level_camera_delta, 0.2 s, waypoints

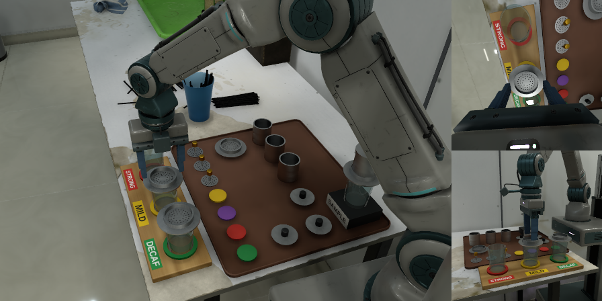R -125 609 695, 0 100 0, 96 0 28, 68. Camera 743, 1 63 78, 100 -2 0

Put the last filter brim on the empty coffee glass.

R507480511500501500500
